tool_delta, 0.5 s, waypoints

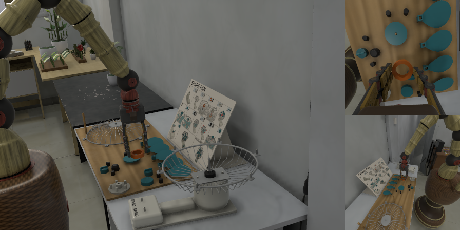R -194 643 1456, 0 100 1, 98 -1 22, 52. Base. Camera 1476, -3 33 94, 100 8 0

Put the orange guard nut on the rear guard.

R403559395501500460491 B500500500
